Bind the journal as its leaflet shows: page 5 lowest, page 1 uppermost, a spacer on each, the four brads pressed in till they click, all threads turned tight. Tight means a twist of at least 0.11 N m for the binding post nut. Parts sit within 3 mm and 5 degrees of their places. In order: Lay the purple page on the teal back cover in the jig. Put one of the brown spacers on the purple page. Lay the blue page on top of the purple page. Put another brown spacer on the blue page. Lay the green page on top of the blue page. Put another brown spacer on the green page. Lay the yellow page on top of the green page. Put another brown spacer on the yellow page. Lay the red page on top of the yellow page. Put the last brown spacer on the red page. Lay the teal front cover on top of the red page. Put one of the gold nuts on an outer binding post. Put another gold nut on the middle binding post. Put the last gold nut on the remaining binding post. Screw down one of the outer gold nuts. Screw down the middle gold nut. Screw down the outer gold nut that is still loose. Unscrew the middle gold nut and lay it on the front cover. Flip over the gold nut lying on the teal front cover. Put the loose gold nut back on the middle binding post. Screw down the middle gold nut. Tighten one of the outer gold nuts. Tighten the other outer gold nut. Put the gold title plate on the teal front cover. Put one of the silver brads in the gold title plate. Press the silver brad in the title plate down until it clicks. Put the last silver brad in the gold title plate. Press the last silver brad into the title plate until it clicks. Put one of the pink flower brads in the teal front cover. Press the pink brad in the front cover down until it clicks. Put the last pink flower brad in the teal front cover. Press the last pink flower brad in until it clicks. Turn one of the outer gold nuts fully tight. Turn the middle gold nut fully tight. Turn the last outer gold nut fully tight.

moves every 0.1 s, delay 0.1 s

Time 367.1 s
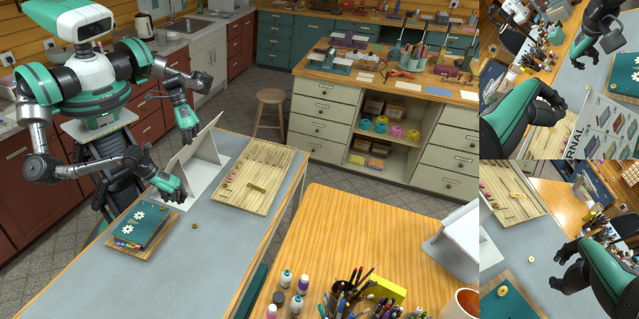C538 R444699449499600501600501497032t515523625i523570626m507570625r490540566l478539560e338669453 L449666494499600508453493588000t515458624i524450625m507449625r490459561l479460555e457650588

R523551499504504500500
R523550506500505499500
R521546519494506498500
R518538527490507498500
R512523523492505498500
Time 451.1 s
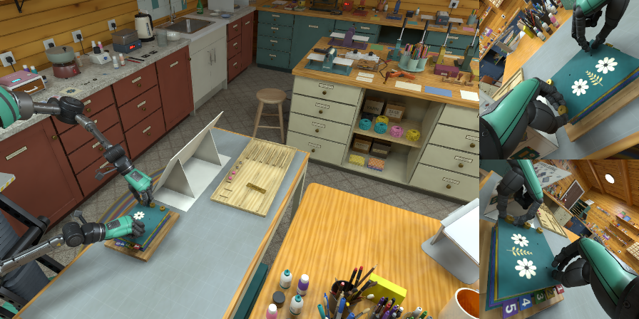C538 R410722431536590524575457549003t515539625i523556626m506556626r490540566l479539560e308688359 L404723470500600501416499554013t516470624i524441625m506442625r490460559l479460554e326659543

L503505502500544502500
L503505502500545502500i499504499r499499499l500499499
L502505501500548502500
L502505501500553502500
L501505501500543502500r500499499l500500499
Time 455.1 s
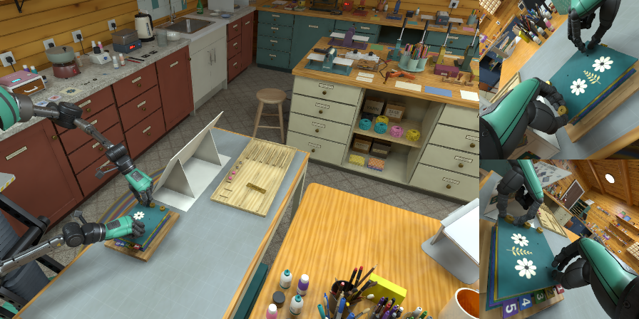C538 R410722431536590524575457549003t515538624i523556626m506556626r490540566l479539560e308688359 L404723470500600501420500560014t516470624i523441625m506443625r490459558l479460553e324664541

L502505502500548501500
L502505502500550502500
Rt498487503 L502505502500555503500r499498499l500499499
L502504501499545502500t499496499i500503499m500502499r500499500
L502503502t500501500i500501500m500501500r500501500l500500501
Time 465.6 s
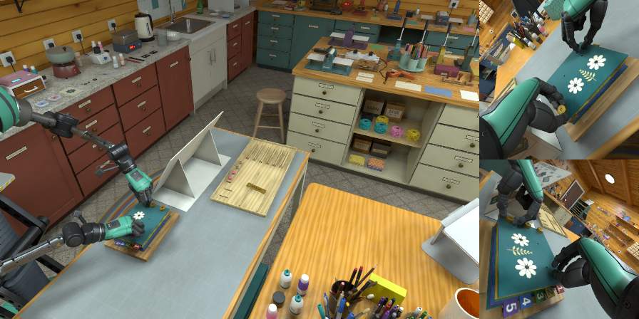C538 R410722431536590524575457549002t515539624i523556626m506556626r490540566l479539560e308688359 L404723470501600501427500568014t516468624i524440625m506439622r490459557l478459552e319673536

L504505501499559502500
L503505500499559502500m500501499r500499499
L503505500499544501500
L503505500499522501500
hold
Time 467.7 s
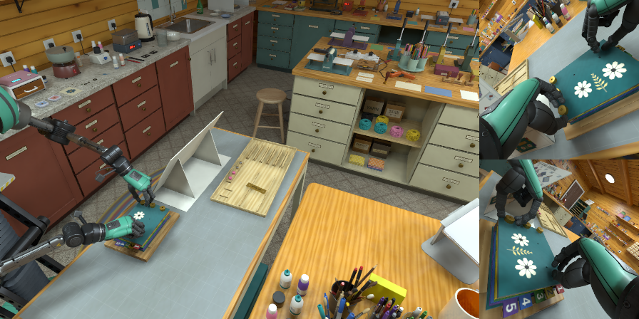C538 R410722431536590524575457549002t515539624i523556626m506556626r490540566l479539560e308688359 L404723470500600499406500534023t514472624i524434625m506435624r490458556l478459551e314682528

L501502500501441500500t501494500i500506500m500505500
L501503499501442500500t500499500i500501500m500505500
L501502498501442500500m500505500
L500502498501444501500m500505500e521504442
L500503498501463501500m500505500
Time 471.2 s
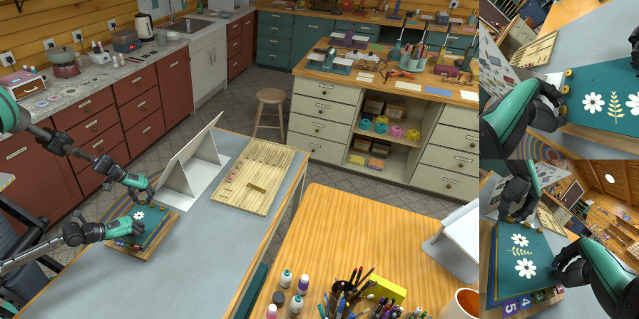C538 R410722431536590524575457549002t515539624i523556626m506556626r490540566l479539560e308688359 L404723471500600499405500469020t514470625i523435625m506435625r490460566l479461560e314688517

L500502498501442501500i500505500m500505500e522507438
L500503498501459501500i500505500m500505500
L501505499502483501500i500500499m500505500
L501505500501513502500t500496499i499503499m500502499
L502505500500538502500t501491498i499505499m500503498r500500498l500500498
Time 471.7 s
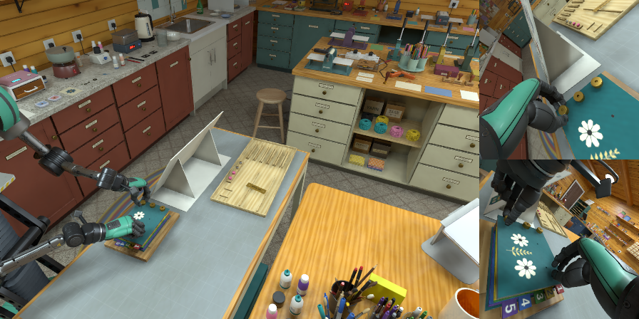C538 R410722431536590524575457549003t515539624i523556626m506556626r490540566l479539560e308688359 L405723471502600500452501412016t515471625i524439626m506441626r490460566l479461560e321692495

L503505501500553502500t501488497i499507498m500504497r500500497l501500497
L503504501500558502500t500489497i499508498m500505498r500500497e484488557
L503505501500559502500t498489497m500504498r500500497l501499497e490480557
Rt499486502 L503505501500559502500i499507498r500500497e495474554
L503505500499558501500i499506498r500500497l501500498e502469548
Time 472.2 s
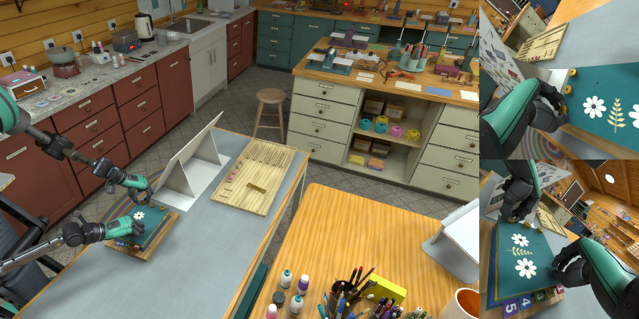C538 R410722431536590524575457549002t515539624i523556626m506556626r490540566l479539560e308688359 L404723471500600500403500476013t517469624i524440626m506442625r490460563l479461557e315688518

L503505500499558502500r500500497l500500498e509466541
L503505501499558502500e516467530
L503505501499557502500t497488496r500499497l500500498e520474517
L503505501499555502500e523483503
L502505500499555502500m500502499l500499498e527492491
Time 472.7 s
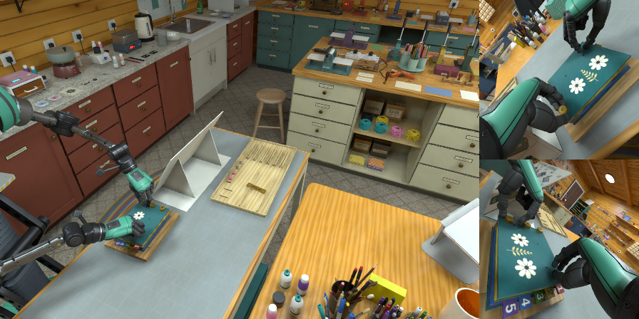C538 R410722431536590524575457549003t515538624i523556626m506556626r490540566l479539560e308688359 L405723470500600501426500567013t516469624i524440626m506443624r490460559l479460553e320672536

L501505500500557502500e531497480
L501505500500558502500m500501500r499499499
L500505500499547502500t502491498l500499499
Rt498487503 L500504500499527502500
Lt503491498r500499499
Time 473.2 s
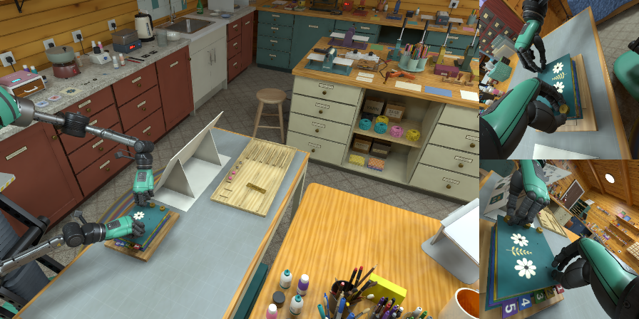C538 R410722431536590524575457549003t516538624i523556626m506556626r490540566l479539560e308687359 L405723470501600500501500600011t513467624i524439626m506444624r490458557l478459551e335669527

hold
Li499509497
Lt503493498i499507498
Rt498487503 L501503501501499501500t501498499i499502499
L501502502501494501500t500501500i500499500m500499500
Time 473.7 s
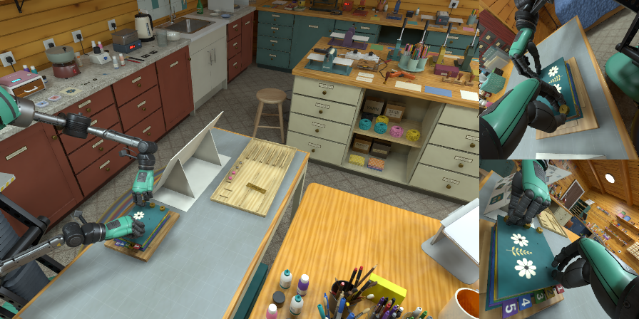C538 R410722431536590524575457549003t515538624i523556626m506556626r490540566l479539560e308687359 L405723470501600499515501599011t512467624i524439626m506444624r490457556l478459551e337669526

L501502502500476501500t500501500i500498500
L501502503500456500500t501502500i500498500m500498500
Rt498487502 L502502502500445500500t501502500i500498500m500497500
L502502501499444500500t503498501i499504500m500499501r500502510l501502508e466505521
L502502500499444499500t502496501i499507500m500500501l501502509e466519503
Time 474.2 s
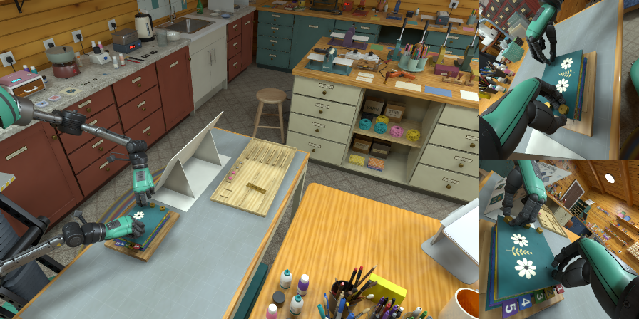C538 R410722431536590524575457549002t515539624i523556626m506556626r490540566l479539560e308687359 L404723471500600501465499594017t513470624i524436626m506440625r490457556l478459551e327670534

L502503501500442499500t502495500i500507499
L502503502500441499500t502496499i500502499m500502499e473533476
L503503502500440500500t502491497i499503498m500505497r500500499l500500499
L502502502500440500500t503486496i498506498m499508496r500500497l500500497
L502502501501443500500t503485496i498507498
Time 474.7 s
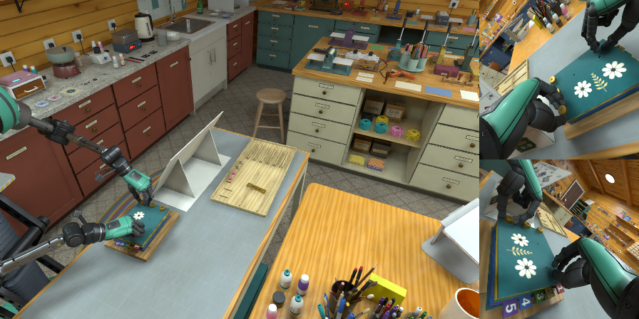C538 R410722431536590524575457549002t515539624i523556626m506556626r490540566l479539560e308688359 L404723470500600499403500524014t513469624i524439626m506440625r490459566l479461559e313682528

L502502500501462500500t504486496r500500497l501499497
L502504500501487500500i498509497m500504498r500500497
L503504500501519501500t506487496l501499498
L504504500501542501500r500500497l500500498
L504504500500555501500t506488497i499507498m500502500l500500498
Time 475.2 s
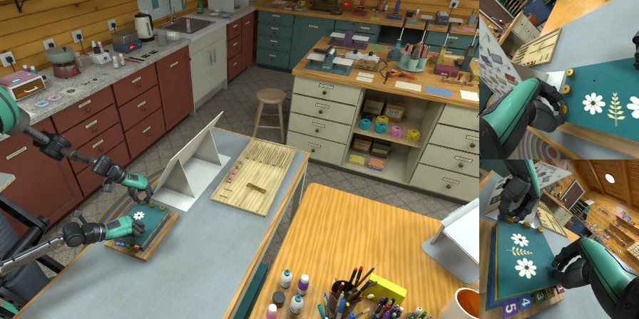C538 R410722431536590524575457549003t515539624i523556626m506556626r490540566l479539560e308688359 L404723471501600500402500481011t511467624i524440626m506443624r490459561l479460555e312689518

Rt499487503 L503504500499558502500t504487496r500499497l500500498
L503505500499558502500t502485495i499509497l500499498
L503505499499558502500t500485495r500499498
Rt500487503 L502505499499558502500r500499498l500499499
L502505500499558502500t498485495
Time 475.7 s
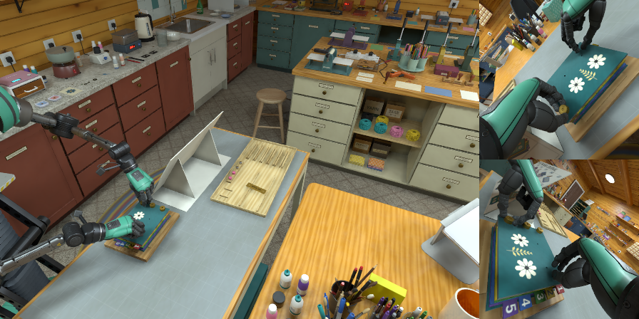C538 R410722431536590524575457549003t515538624i523556626m506556626r490540566l479539560e308688359 L404723471500600501429500570012t517468624i524439626m506444624r490459557l478459552e319674535

L502505500500559502500
L501504499500557502500t497488497i499507498r500499500
L501503499500538502500t499496499i499503499
L501502500500513502500t501501500i500501500m500499500r500501500
L501502502500482501500t502502500i500499500m500498500r500501500
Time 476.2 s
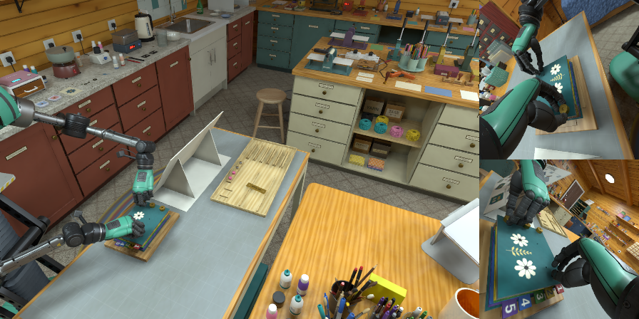C538 R410722431536590524575457549003t516538624i523556626m506556626r490540566l479539560e308688359 L405723470501600500511500599012t515468624i524438626m506445624r490457556l478458551e336670526

Rt498487502 L501502502501458500500t502502500i500498500m500497500
L501502502501446500500t501502500i500497500m500497500
L502502502500443500500t498497500i500502500m501498501r500501507l501502507e465504522
L503502501499444499500t498494500i500502500m501499501r500501510l501503508
L503502500500444499500
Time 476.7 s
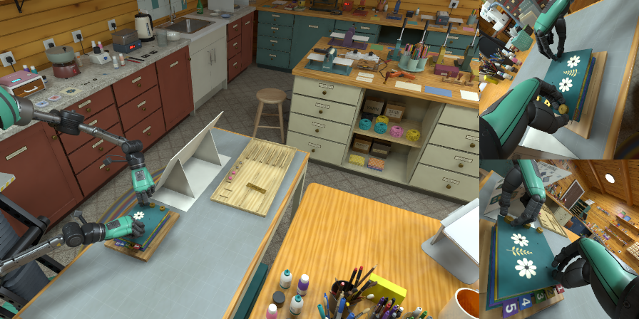C538 R410722431536590524575457549002t515539624i523556626m506556626r490540566l479539560e308688359 L404723471499600501450499587018t517471624i524436626m506440625r490459558l479459553e324671535

L503502500500443499500t500498499i499503499m500501499e478525485
L503502501500441499500t502492497i499506498m500503498r499500500
L502502501500440499500t504486496i499507498m499506498r500500497l500500498
L502501501501441499500t504484495i499507498m499506498r500500497l501500497
L502502500501457499500r500500497
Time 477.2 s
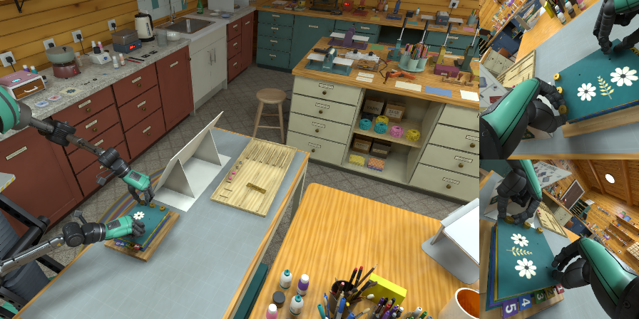C538 R410722431536590524575457549003t515538624i523556626m506556626r490540566l479539560e308688359 L404723471499600499400499509013t513468624i524439625m506441624r490460565l479461559e314682527

L503503499501481500500t506486496i498508498r500500497l501499497
L504504500501512500500t508487496r500500497
L504504501501538501500t509487496r500500497l500500498
L504504501500553501500t509486496r500500497l500500498
L504504500499558502500
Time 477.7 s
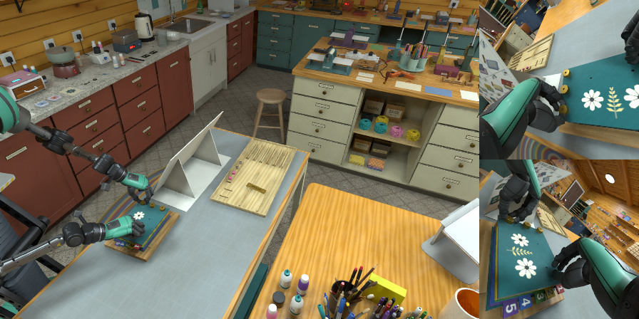C538 R410722431536590524575457549003t515539624i523556626m506556626r490540566l479539560e308688359 L404723471501600500401501486011t512467624i524439626m505443624r490460561l480460555e314685523

L504504499499557502500t503485495m501500500r500499498l500499498
L503505499500556501500
L503505499499556501500t498485495i499509497m501498501r499499498l500499499
L502505499499556502500
Rt499487503 L502505499499557502500t496485495r499499499l500499499
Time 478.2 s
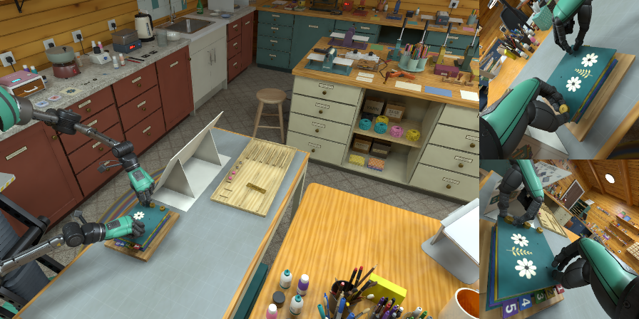C538 R410722431536590524575457549003t515538624i523556626m506556626r490540566l479539560e308688359 L405723471501600501439500579012t520468624i523438626m506444624r490459557l479460552e322670537

L501505499500558502500m500502499
L501504499500547502500
L501504500500527502500i499509497r500498499
Rt499487503
hold
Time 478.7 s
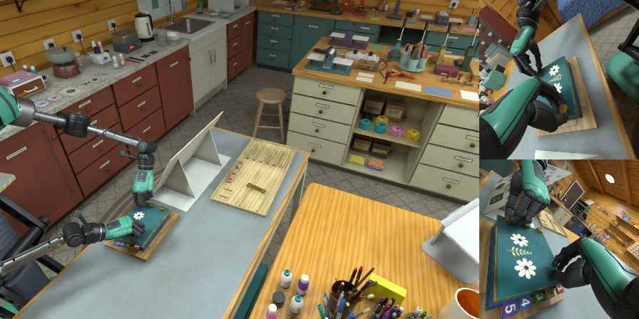C538 R410722431536590524575457549003t516538624i523556626m506556626r490540566l479539560e308688359 L405723470501600499513501599012t516467624i524438626m506444624r490458556l478459551e337669527

hold
L500502500501499501500t501493498i499505499m499500500
L500501500501494501500t501500500i500501500m500501500
L501502501501476500500t500501500i500499500m500499500
L502502502500457500500t500501500i500498500m501498500
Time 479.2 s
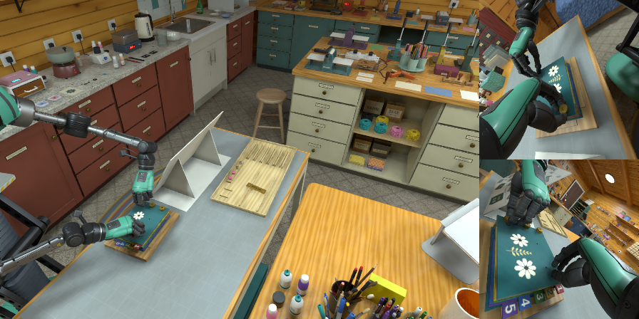C538 R410722431536590524575457549003t516538624i523556626m506556626r490540566l479539560e308688359 L405723470500600500511500599013t514468624i524437626m506444624r490457556l478459551e336669527

Rt498487502 L501502502500447500500t501502500i500497500m500497500
L502502501500445499500t501502500i500497500m500497500e466503522
L502502500500444499500t501504500i500496500m500492500r500501502l500500502e467515507
L502502500500443499500m500491500r500503504l500501503
L503502501500442499500m500492501r500501504l501502506e475531480
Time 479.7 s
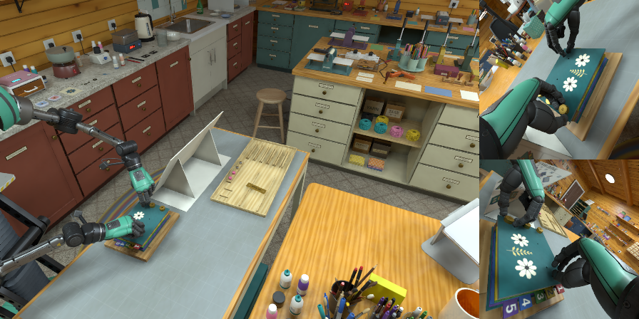C538 R410722431536590524575457549002t515539624i523556626m506556626r490540566l479539560e308688359 L404723470499600500435499576020t515471624i524434626m506439624r490457556l478459551e321671536

Rt499486503 L504502502500443499500t500497500i500504499m500495502r500502508l501502507
L504504502500458499500t500495501i500507500m500496502
L503504502501478500500t500495500i500506500
L503504502501492500500t499500500i500505500m500499500
L503504501500499500500t500500499i500507500
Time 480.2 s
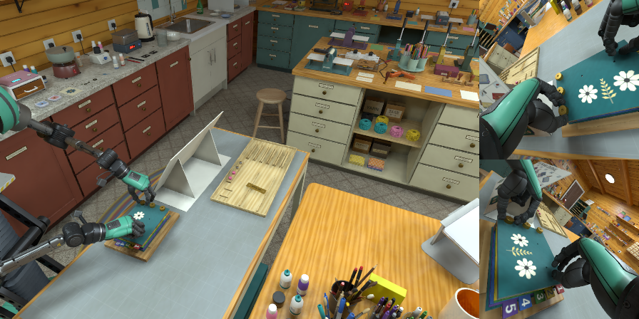C538 R410722431536590524575457549003t515538624i523556626m506556626r490540566l479539560e308688359 L404723470500600499401500510022t515471625i524437626m506431625r490460565l479461559e314683527

L503504501500513500500
L503504501500528501500t501495499i500502499m500502500
L502504501500538501500t501485496i499504497m500506498r500499498l500500498
L502504501500540501500t502477493i498509496m500509497r500500497
L502504500500540501500t501476492i497512496r500500497l501500497
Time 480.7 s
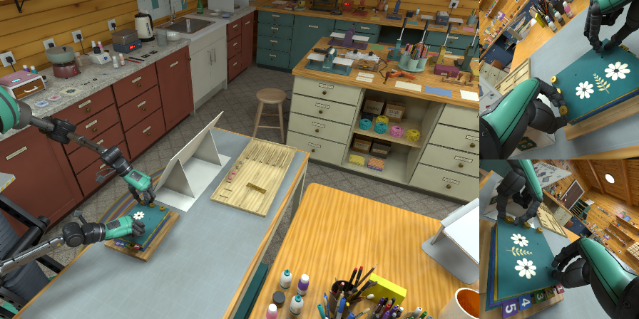C538 R410722431536590524575457549003t515538624i523556626m506556626r490540566l479539560e308688359 L405723471500600500408500538018t516470624i524440626m506434624r490460565l479461559e316678532

L504504501500540501500i497514495m500501500r500500497
L504504501500541501500i498515495m500499501r500500497l501499497
L504504501500541501500t499478492r500500497
L504504501500540502500r500500497l500500498
L504504500500540502500t498479492m500501499r500499497l500500498
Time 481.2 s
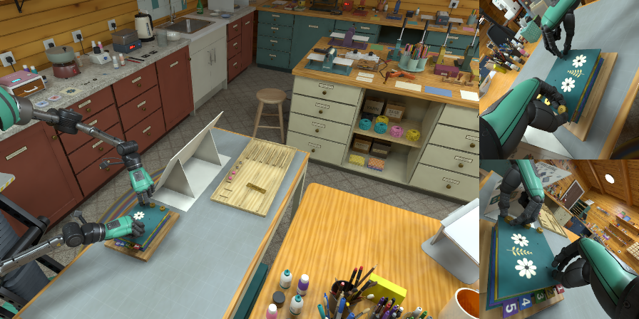C538 R410722431536590524575457549002t515539624i523556626m506556626r490540566l479539560e308688359 L404723470501600500452500588013t517467624i524440626m506439623r490460560l479460555e324670536

L505504500500541501500
L505504500499539501500
L505503500499527501500t495481493i497511496m500502500r500499498l500499498
L506503500500512500500
Lt492483493m500504499r500499499
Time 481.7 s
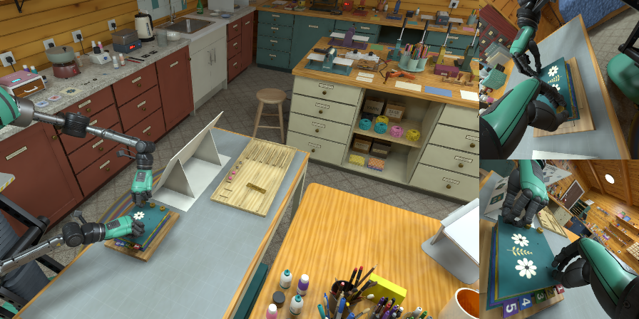C538 R410722431536590524575457549002t515539624i523556626m506556626r490540566l479539560e308688359 L403723471500600499512501599009t520464623i524444625m506437623r490459557l479460552e336669527

hold
Rt500486503 Li498510496r499498499l500499500
L507502499t495491497i499505498m500503499r500499500
L507501499500498500500t500499500i500501500m500501500r500501500l500501500
Rt500486502 L507501499500489500500t500501500i500499500m500499500l500501500
L507501500500473500500t499501500i500499500m500498500
